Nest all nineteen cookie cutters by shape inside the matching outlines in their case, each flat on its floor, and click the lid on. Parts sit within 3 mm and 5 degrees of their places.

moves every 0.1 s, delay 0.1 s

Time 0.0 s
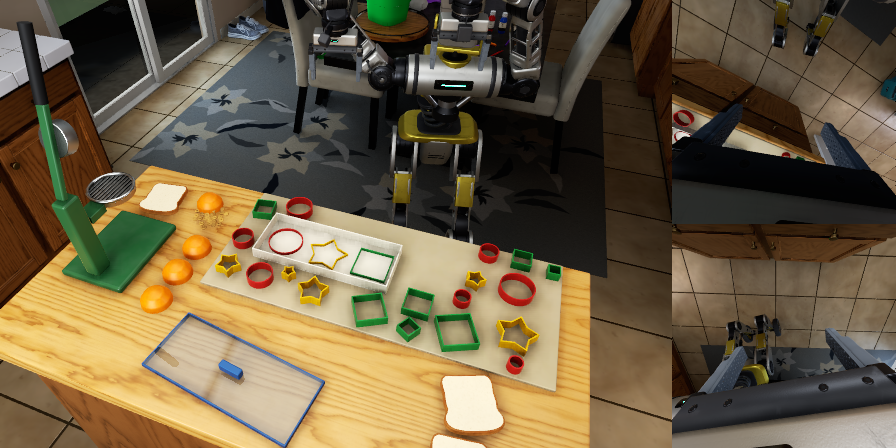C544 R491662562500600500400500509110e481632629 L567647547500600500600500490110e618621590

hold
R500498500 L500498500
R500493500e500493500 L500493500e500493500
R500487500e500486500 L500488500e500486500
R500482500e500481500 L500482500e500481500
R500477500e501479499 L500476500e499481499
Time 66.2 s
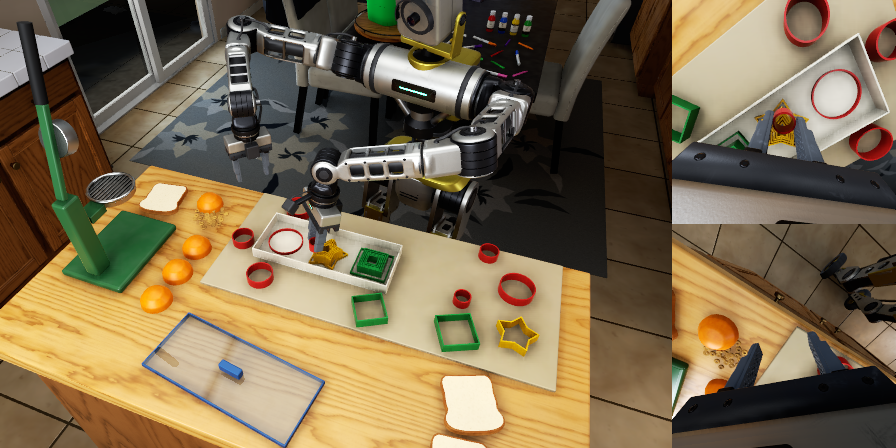C544 R435707513500600500591500542064e428640584 L476707452484599494464500593029e555639446

L467501523500515501500
L475502518500513500500
L483502513500509500500
L490503508499506501500
L495504503
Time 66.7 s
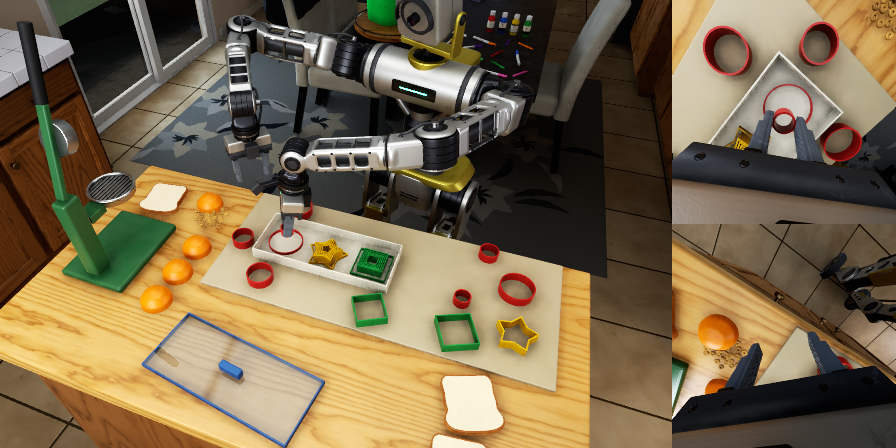C544 R435707513500600500591501542064e428640584 L461708463484599499488499599029e541644457

L499504500
L500504499
L500504500
L500503500
hold
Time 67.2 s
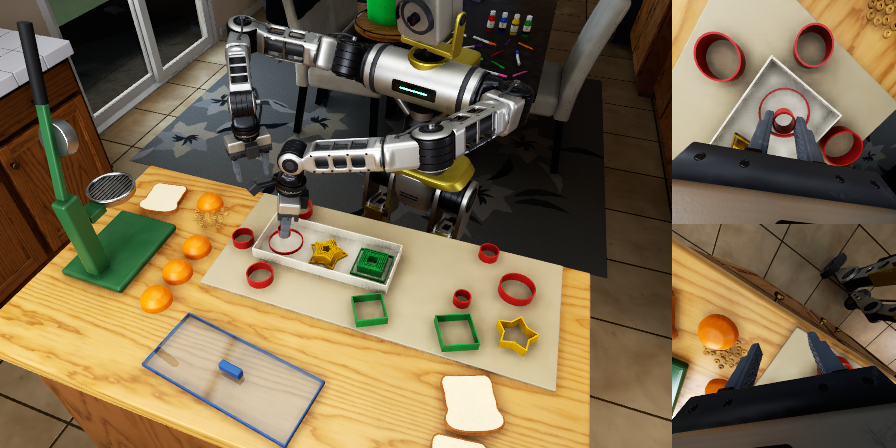C544 R435707513500600500591500542064e428640584 L459710465483598498492500600029e540645458

hold
L500500500
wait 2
L501502501
L501503502
L501506501
L500509500
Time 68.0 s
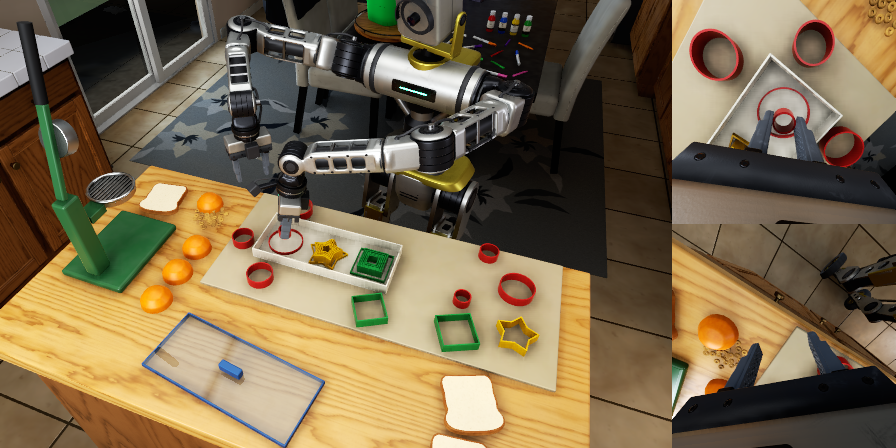C544 R435707513500600500591500542064e428640584 L459711465483598498492500600029e540646458

L500512500
L500512500
L500510500
L500507500500500500510
L500504501500500500506
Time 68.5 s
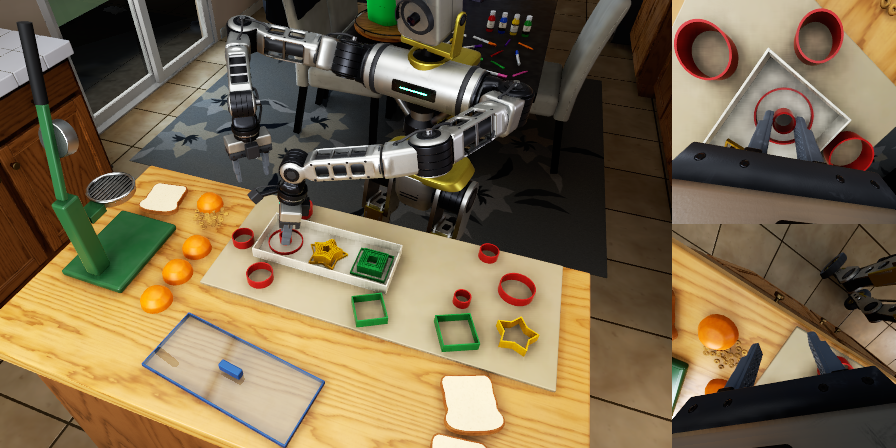C544 R435707513500600500591500542064e428640584 L460717465483598498492500600029e539649458

L500501501
L500494500
L500486500
L500479500
L501477499
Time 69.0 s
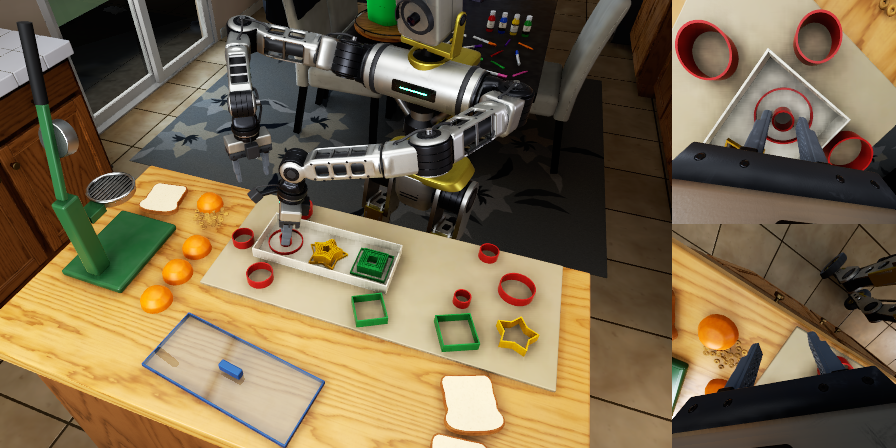C544 R435707513500600500591500542064e428640584 L459715465483598498492500600035e540648458

L506484497
L512494494500501500506
L522499490500502500500
L531499486500502500507e528489478
L539499482501502500500
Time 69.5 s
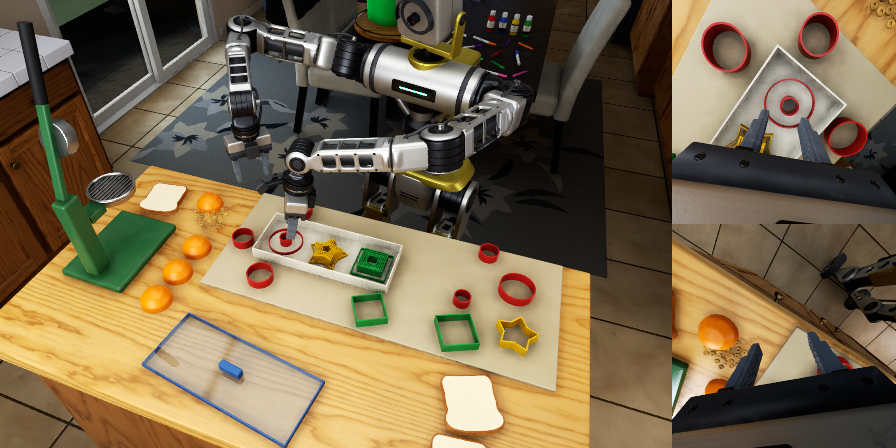C544 R435707513500600500591500542064e428640584 L465708463482598498493500600041e545643453

L545500480501502499500
L547500478500502499500
L547500478500502499500
L547500479500503500500
L548501479
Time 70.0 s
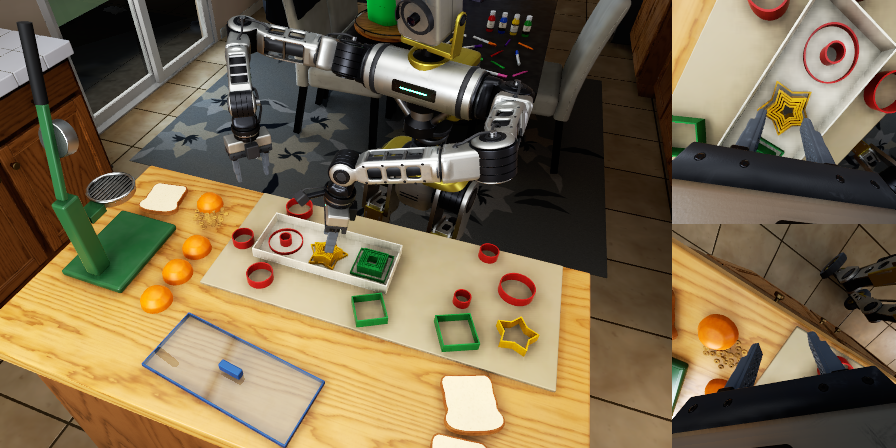C544 R435707513500600500591500542064e428640584 L486708453482598499496500600048e568639440

L548501478501502499500
L547500478501502499500
L547500479500502499500
L547500479500503499500e547500501
L547500479e547499505
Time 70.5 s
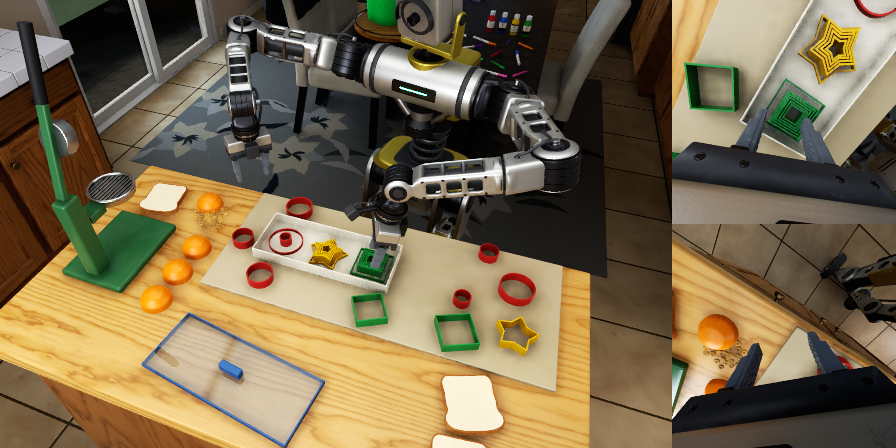C544 R435707513500600500591500542064e428640584 L513708441482598500501500600048e596639436

L547500479500502500500
L547500479500502500500
L546500478500502499500
L545501479500502499500
L542502481500502499500
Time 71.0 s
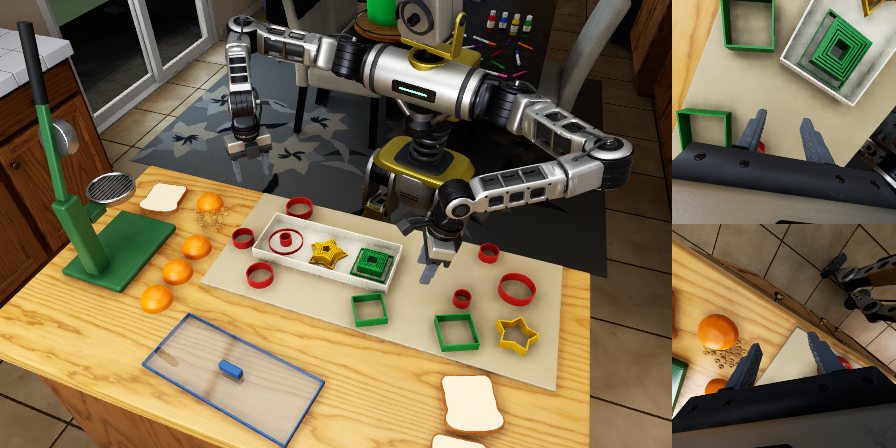C544 R435707513500600500591500542064e428641584 L541708428482598501505500600048e621642440

L536504484500502500500
L528506487500502500500
L519509491
L511511495500501499500
L505508498e502500501
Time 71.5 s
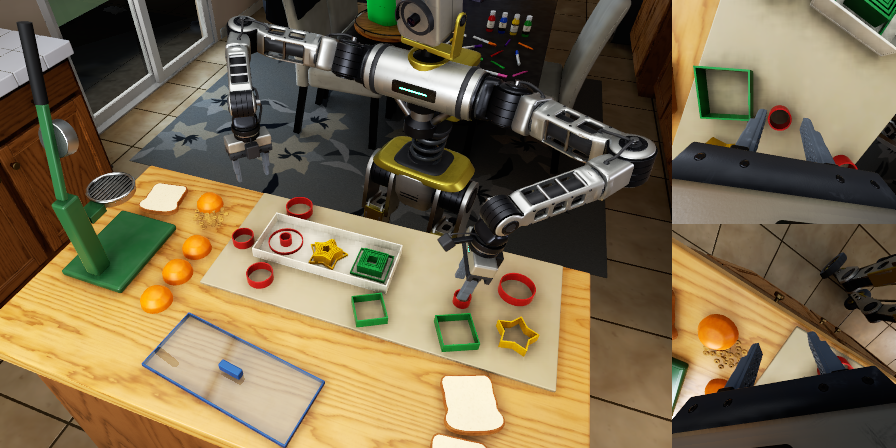C544 R435707513500600500591500542064e428641584 L558710421482598502509500600048e634646447

L502505499e500498500
hold
hold
hold
L500503500
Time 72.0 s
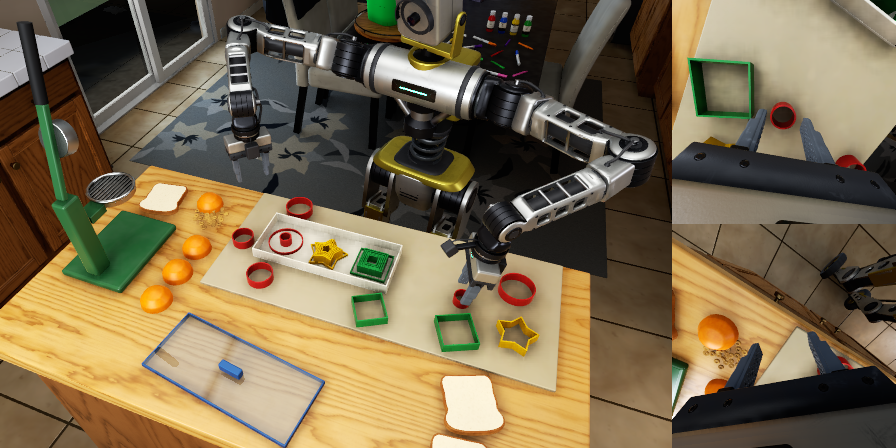C544 R435707513500600500591500542064e428640584 L560713420483599502510500600048e635646447

L500507499
L501510499
L500511500
L500509500
L500506500
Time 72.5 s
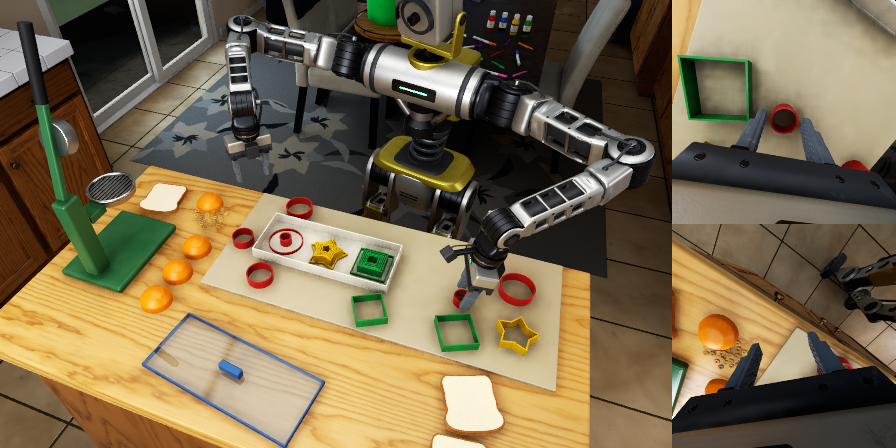C544 R435707513500600500591500542064e428640584 L560718419483599502510500600048e634647447

L500503500
hold
hold
L500500500500500500479
hold
hold
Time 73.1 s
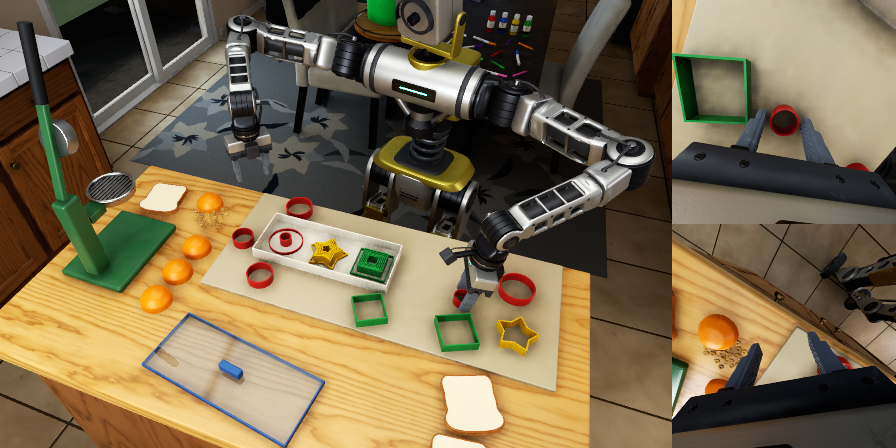C544 R435707513500600500591500542064e428640584 L560719419483599502510500600037e634647447

hold
L500497500
L500491500
L500484500
L500479500
L496480501
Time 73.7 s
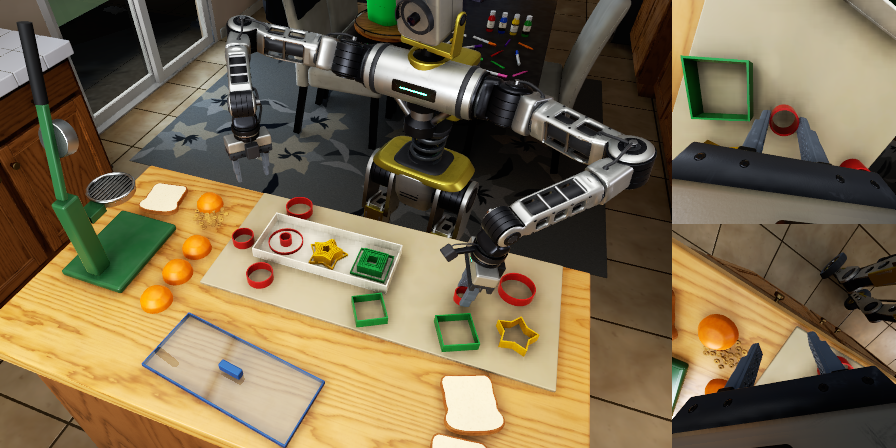C544 R435707513500600500591500542064e428640584 L560716419483599502510500600037e634646447

L491486504
L483491508
L473494512e481490490
L464496516e474490487
R499500500 L458498519e467493485
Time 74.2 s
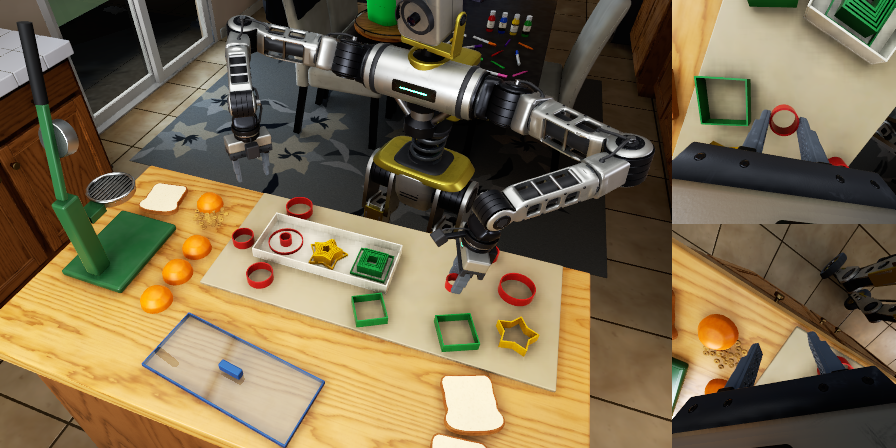C544 R435707513500600500591500542064e428640584 L555708422483599502510500600037e630643445

L454500521e462494485
L452500521e459493487
L453500521
L453500521
L453500521
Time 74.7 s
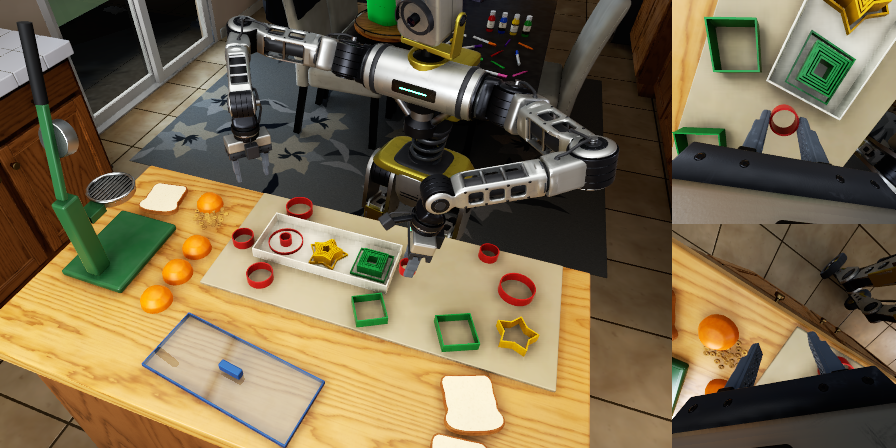C544 R435707513500600500591500542064e428641584 L531707433484599502510500600037e608639437

L453500521
L453500522
L453500521e453498505
L453500521e452498509
L453500521
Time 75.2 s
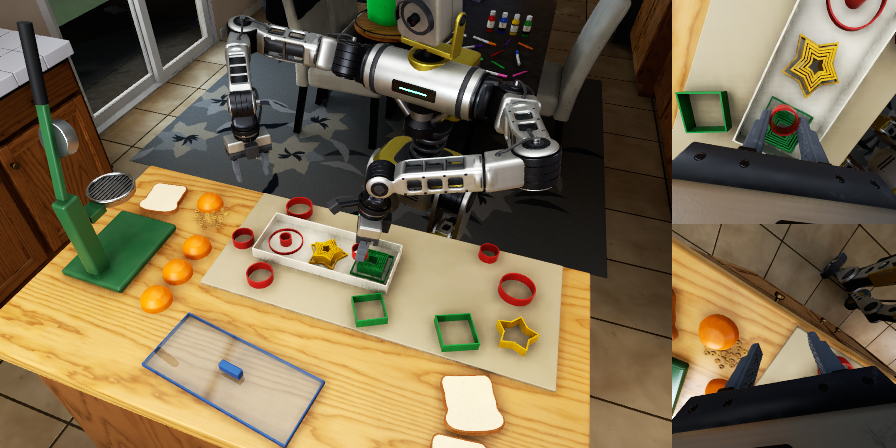C544 R435707513500600500591501542064e428640584 L505707445484599502510499600037e581639437

L453500522
L453500521
L454500520
L455500520
L461501518
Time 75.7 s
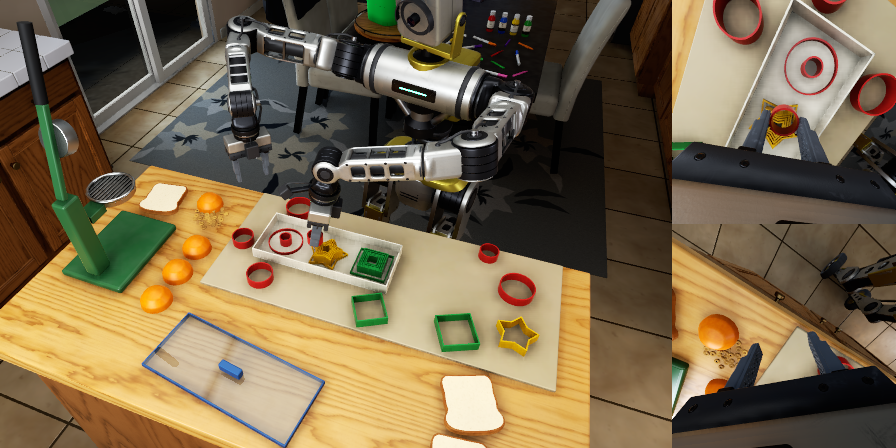C544 R435707513500600500591501542064e428641584 L476708457484599502510499600037e555641446

L468501514
L477502510
L485502506
L492503503
L497504501
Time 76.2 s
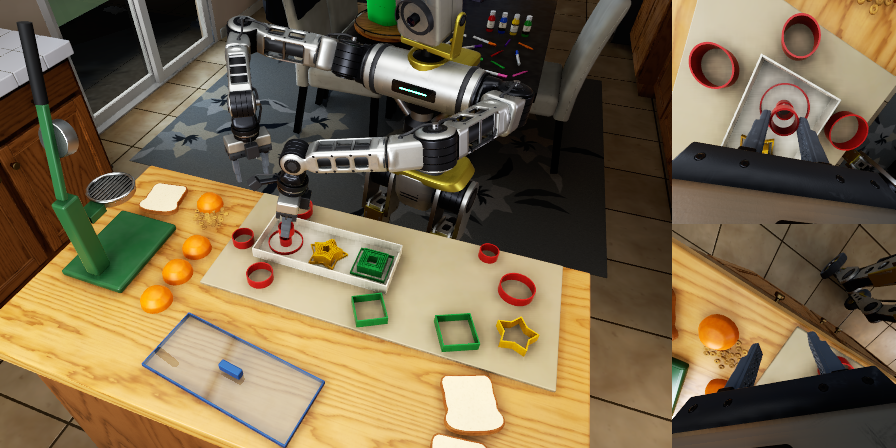C544 R435707513500600500591501542064e428641584 L460708465483599502510499600037e541645457

L500505499
L500504499
L500503500
L500502500
L500501500
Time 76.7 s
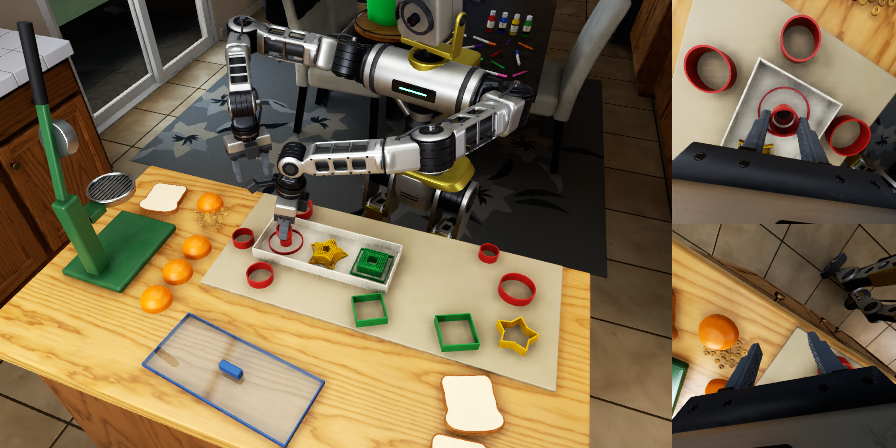C544 R435707513500600500591500542064e428641584 L459711465483599502510500600037e540646458

hold
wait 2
L500501500
L501503500
L501506500
L500509500
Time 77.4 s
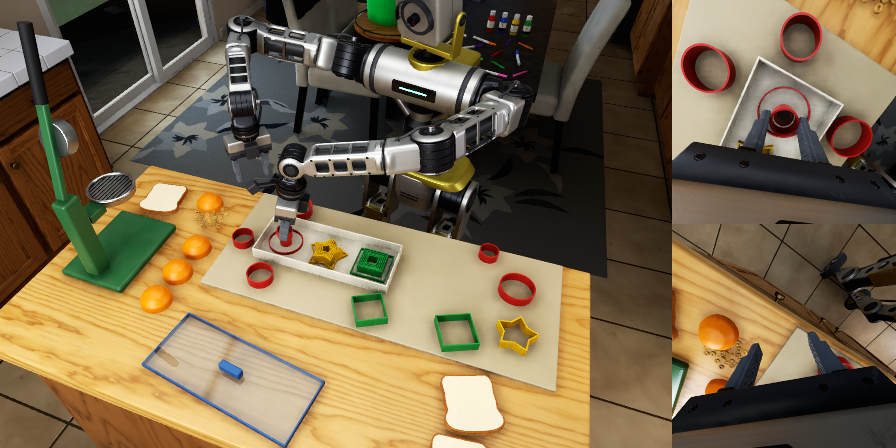C544 R435707513500600500591500542064e428641584 L460712465483599502510500600037e540646458

L500511501
L500512501
L500510501
L500508500500500500510
L500504500500500500506
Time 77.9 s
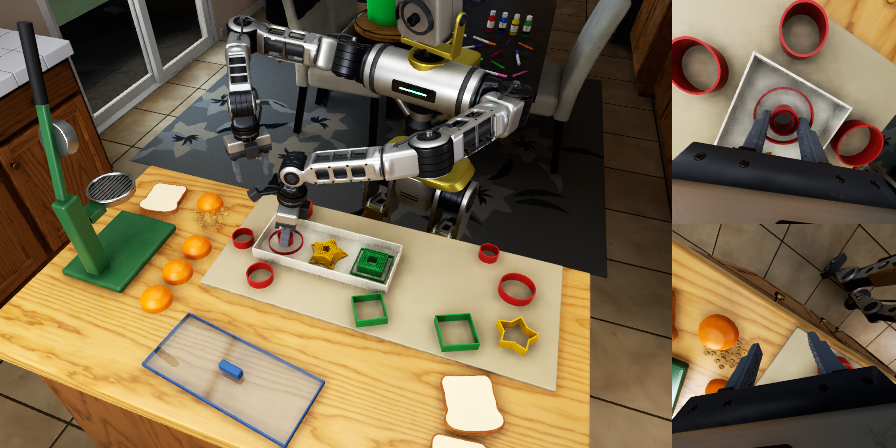C544 R435707513500600500591500542064e428641584 L460717465483599502510499600040e540649458

L500500500
L500493500
L500486500
L500480500
L501477500
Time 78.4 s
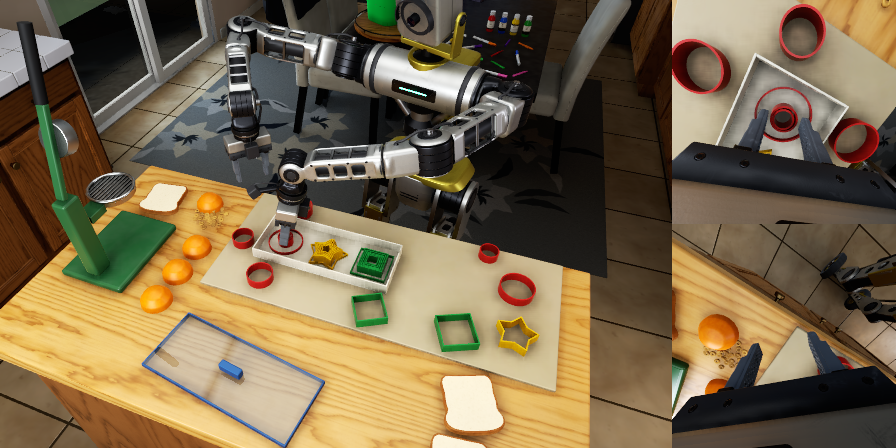C544 R435707513500600500591500542064e428641584 L460714465483599502510499600043e540648458

L507484500500502500500
L514493499500504501506
L524498497500507501500
L533499496501509502506
L543500496501510502500e540490473
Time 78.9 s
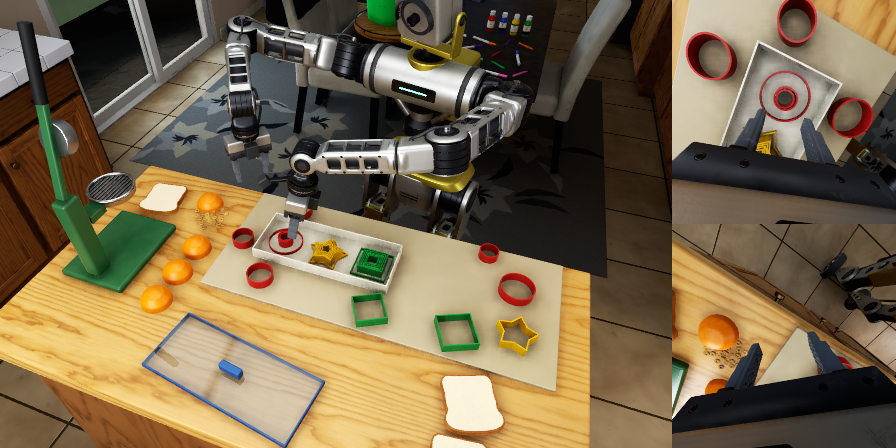C544 R435707513500600500591500542064e428641584 L468708464482598503517500598056e546643452

L549500495501510502500e545491474
L552500495501510501500
L553500495501510501500
L552500495501510501500
L552501495501510501500
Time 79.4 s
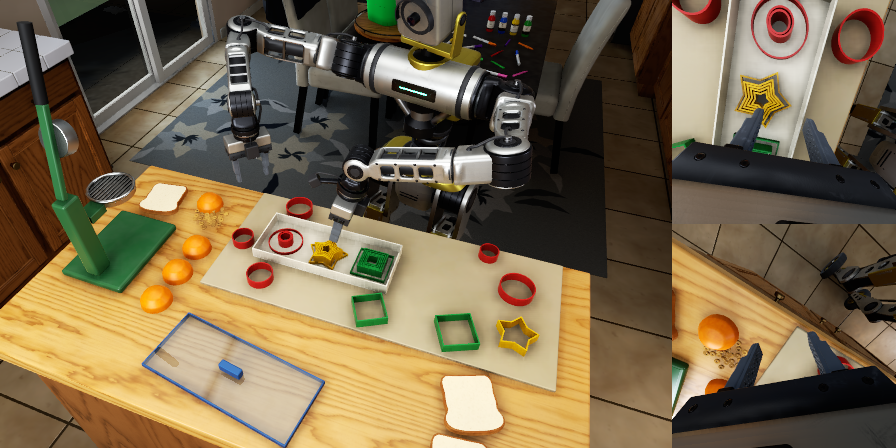C544 R435707513500600500591500542064e428640584 L492708462479597508534500594056e572640439

L552501495501510501500
L553500495501510501500
L553500495501510501500
L552500495501510501500e555502507
L552500495501510501500
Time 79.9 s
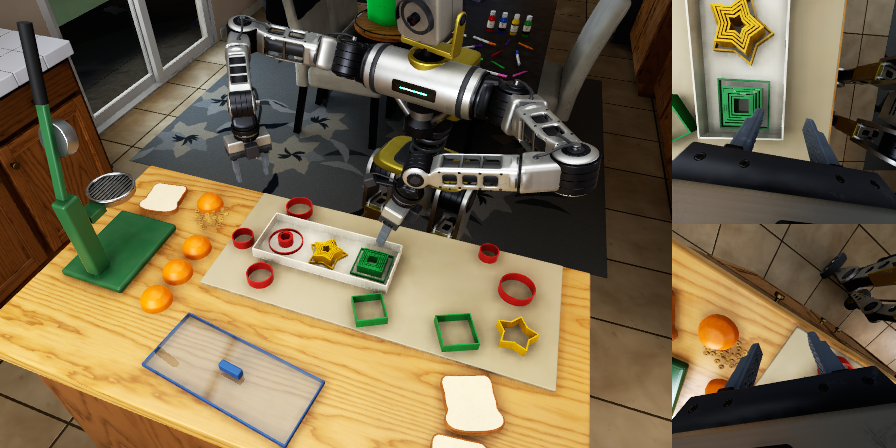C544 R435707513500600500591500542064e428640584 L524708459477596514553500585056e602642436

L552500495502510501500
L553500494502510501500
L553501495502510501500
L553501495501510500500
L553500495501510500500
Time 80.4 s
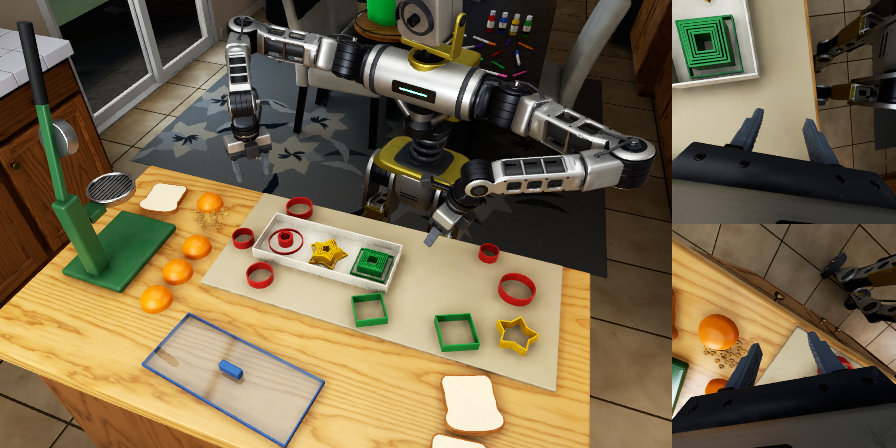C544 R435707513500600500591500542064e428641584 L552708457477595520567501574056e634646447

L551500495502510501500
L548501495502510501500
L541504495502509500500
L532507496502508500500
L522510497501506500500
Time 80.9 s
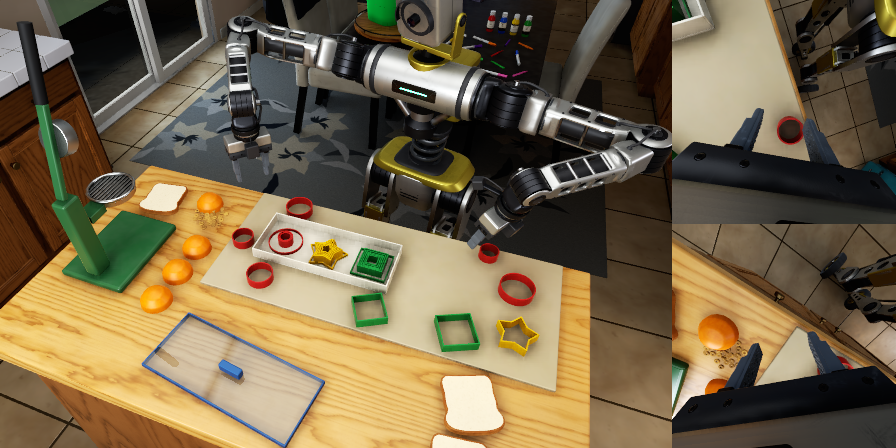C544 R435707513500600500591500542064e428641584 L576708455479594526579501562056e655652466

L514511498500503499500
L507509499500502499500
L502505500
L500502500500500500500
hold
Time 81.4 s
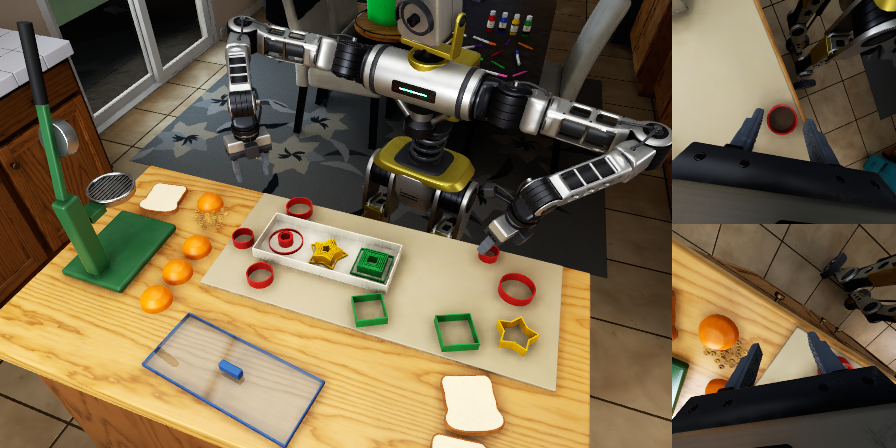C544 R435707513500600500591500542064e428641584 L583713454481594528583500557056e657653470

hold
L500503499
L500507498
L500510499
L500511500
L500509500
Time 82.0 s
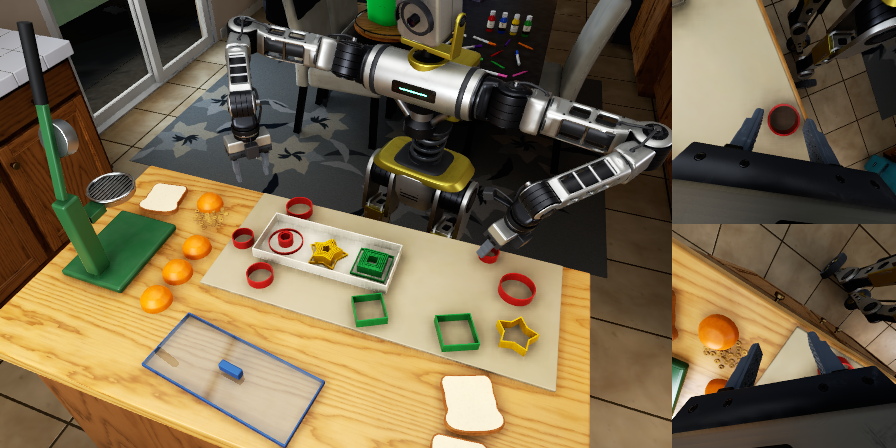C544 R435707513500600500591500542064e428641584 L583716454481594528582500557056e657653470

L500506500
L500503500
hold
hold
L500500500500500500479
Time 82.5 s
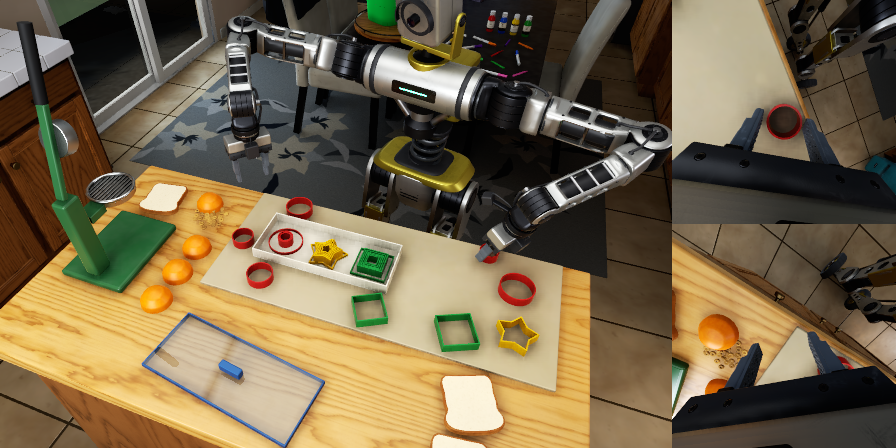C544 R435707513500600500591500542064e428641584 L583718454481594528582500557056e657653470

hold
hold
hold
L500497500
L500491500
L500485500
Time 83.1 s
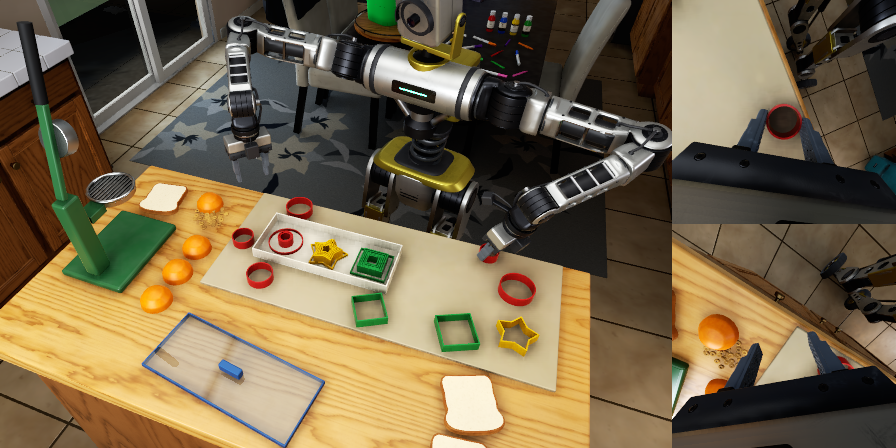C544 R435707513500600500591500542064e428641584 L583718454481594528582500557045e657653470

L500479500
L496479500
L490485501500498500500
L481491502500496500500
L471495503500495500500
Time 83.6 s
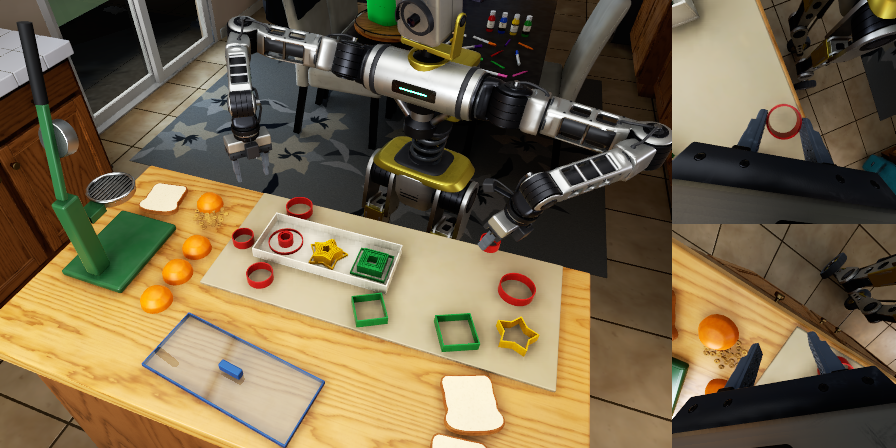C544 R435707513500600500591500542064e428641584 L581709454480594528582500558045e657653469

L461497504501495500500e476490470
L453499504500494500500e467487464
L448500504500494501500e460487463
L447500505500494501500e455489465
L448499505500494501500e454489470
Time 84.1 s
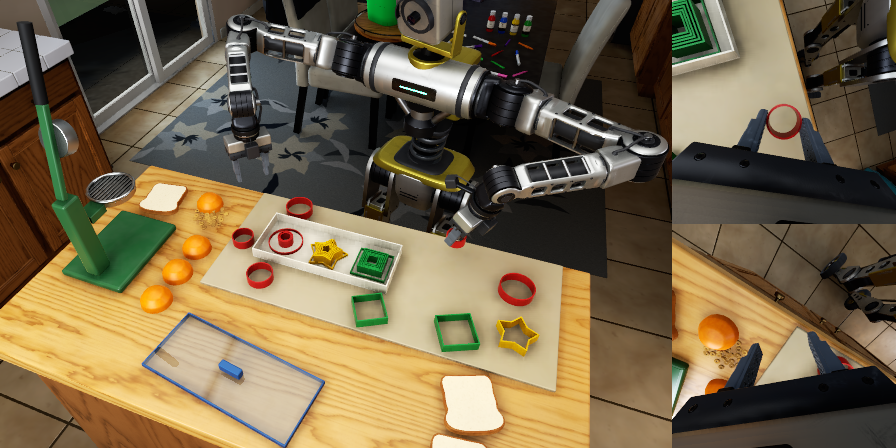C544 R435707513500600500591500542064e428640584 L558707456478594526575499566045e641647452

L448500505500494501500e451489474
L448500504499494500500e449493477
L447500504499494500500e448495481
L447500504500493501500e449496486
L447500504500493501500e449496491
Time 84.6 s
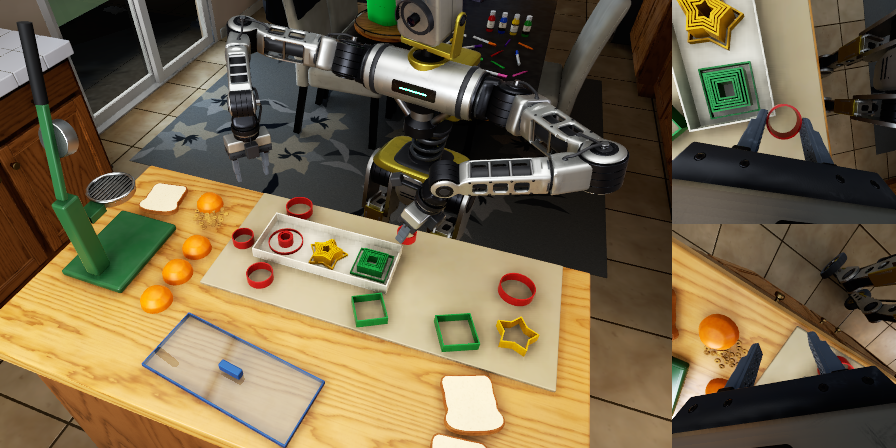C544 R435706513500600500591501542064e428640584 L533707458476594523568499573045e614643438

L448500504500494501500e450498495
L448500504499494501500e450499499
L447500504499494501500e449498503
L447500504500494501500
L447500504500494501500
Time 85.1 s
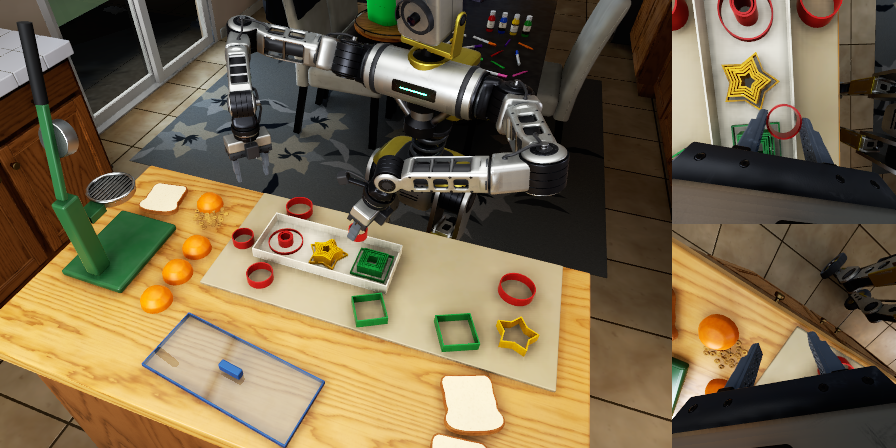C544 R435707513500600500591501542064e428640584 L504707461473594520559500580045e585641436

L448500504499494500500
L449500503499494500500
L450500503500494501500
L456501503500494501500
L464501502499495501500
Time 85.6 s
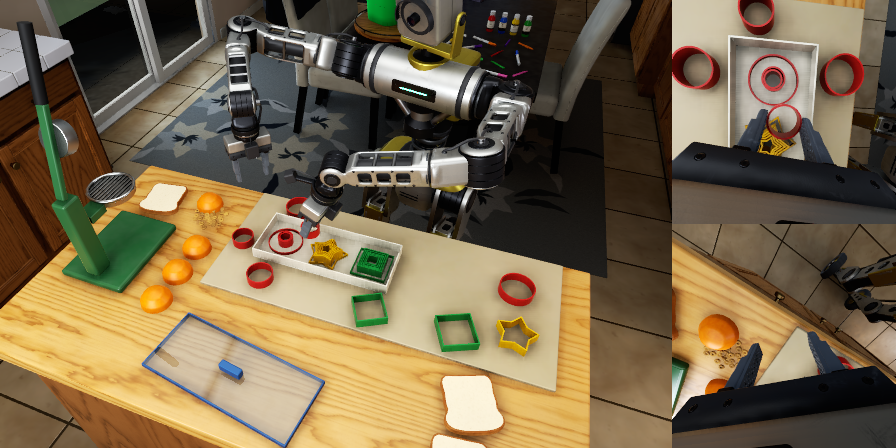C544 R435707513500600500591501542064e428640584 L475707464471594517550499587045e559644444

L474502501499496501500
L483503500500497501500
L491503499500498500500
L497504499
L500504499
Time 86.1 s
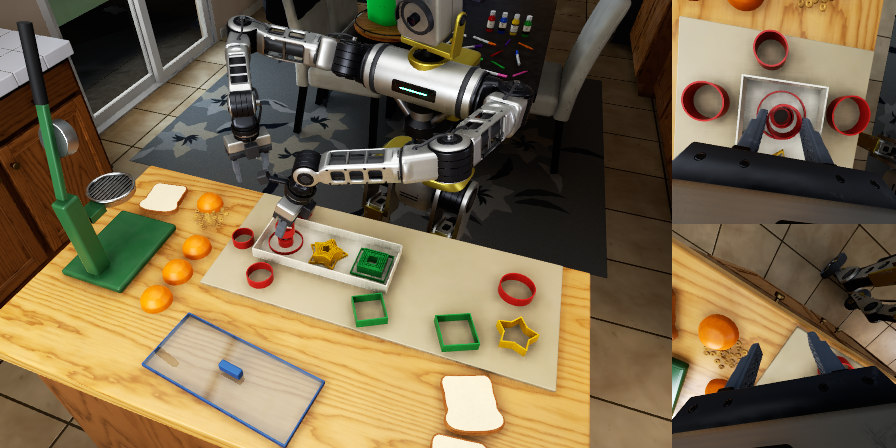C544 R435707513500600500591501542064e428640584 L460708465469594515543500590045e548646451

L500504499
L500503499
L500502500
L500501500
L500501500
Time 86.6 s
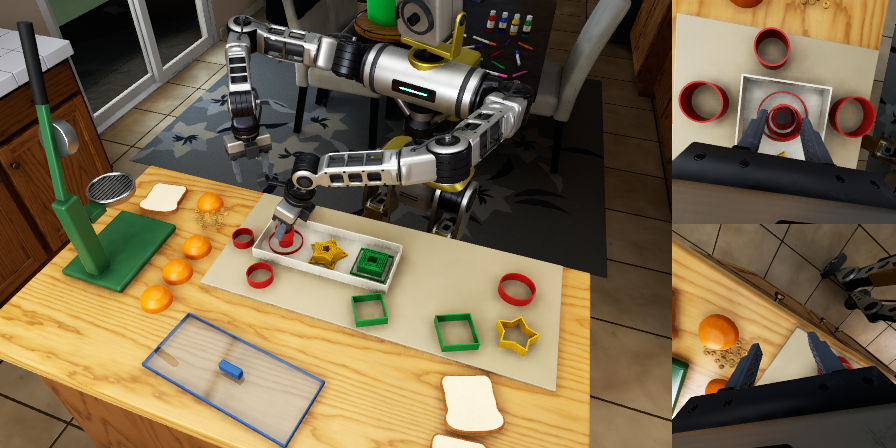C544 R435707513500600500591500542064e428640584 L459710465469594515543500590045e547647451

hold
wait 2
L500501501
L500503501
L500507501
L500509500
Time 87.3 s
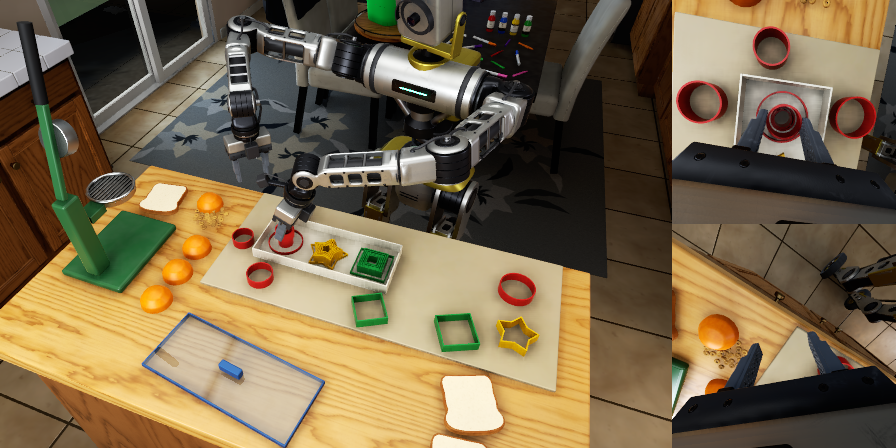C544 R435707513500600500591500542064e428640584 L459711465469594515543500590045e547648451

L500511500
L500512500
L500510500
L500507500500500500510
L500504500500500500507
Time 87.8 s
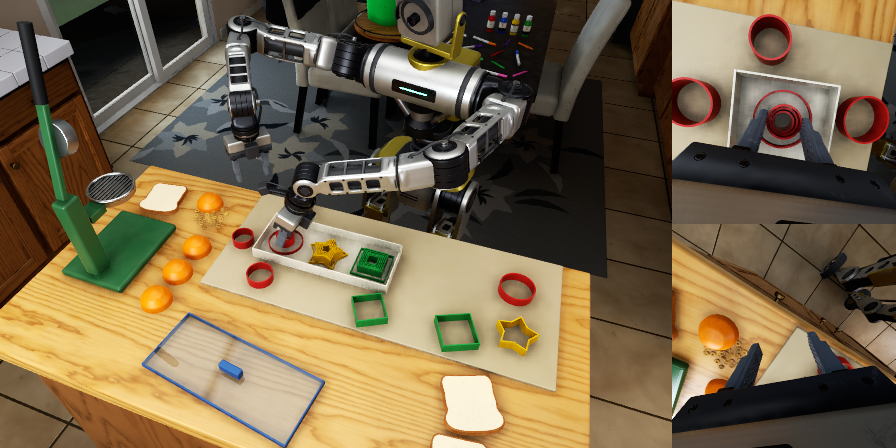C544 R435707513500600500591500542064e428640584 L459717465469594515543500590045e547651451

hold
hold
L501499500
L501493500
R500500499 L500486500
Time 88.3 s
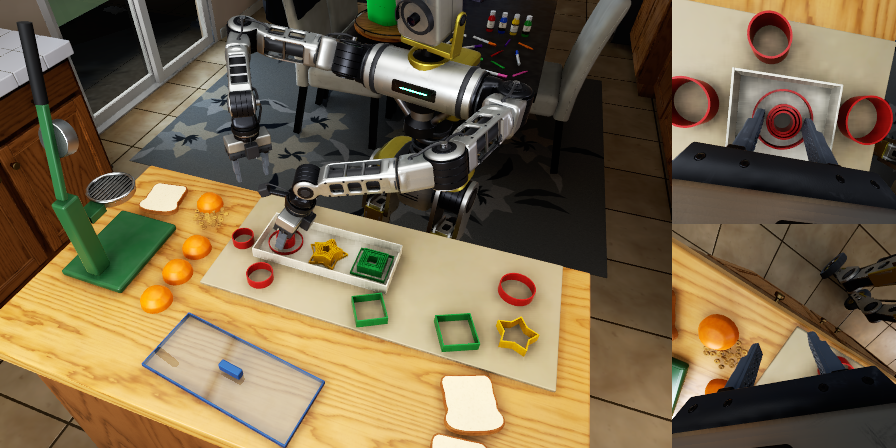C544 R435707513500600500591500542064e428640584 L459718466469594515543499590052e547651451

R500501494 L500479500
R500502488 L500477499
R499503479 L504485495499498499500
R498503471 L509495490499496498513
R498503463 L516500482499493496500
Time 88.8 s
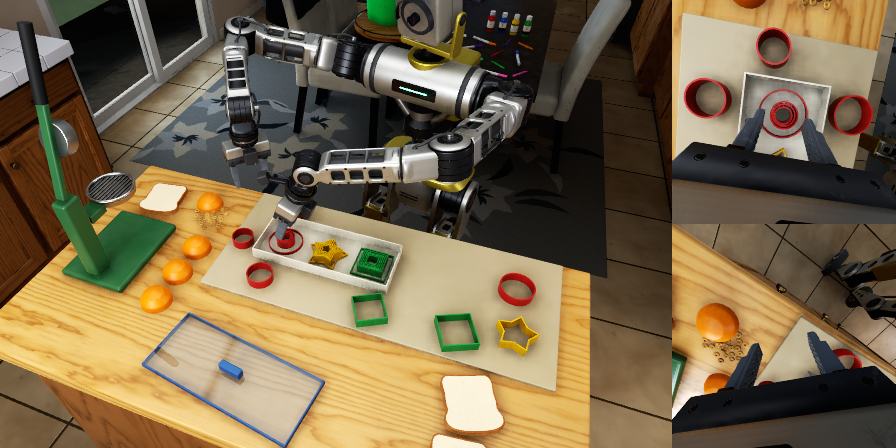C544 R435707508500600500591500542064e427639578 L460708465470594514542500591052e548646451

R498503457500500500500 L522500475498491495513
R499502456 L528500470498490494500e519489489
R499500456 L532501466498490494500e521490488
R498500457 L533500464498490494500e523493488
R498501460 L534501464499490494500e522495489
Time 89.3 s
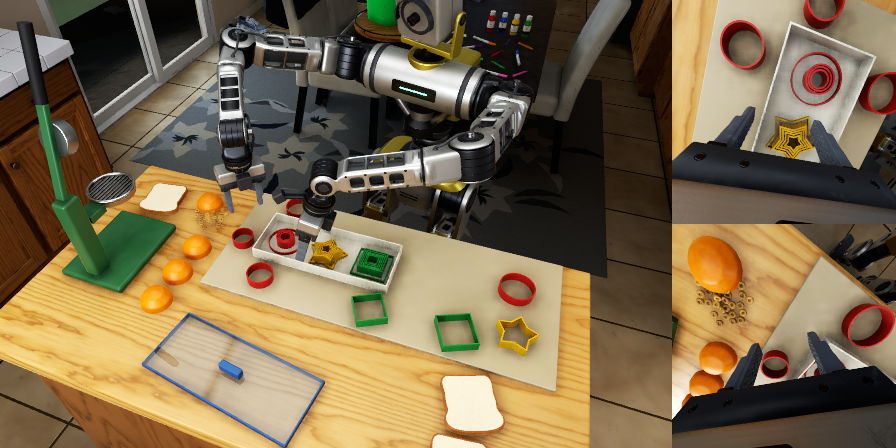C544 R434709485500600500591500542064e428637555 L473708451477597506526500596078e557642445

R498503467 L534501464499490494500
R499506474 L534500464499490494500
R499509482 L533500464499490493500
R499511489 L533500465499490493500
R499509495 L532500466500490494500
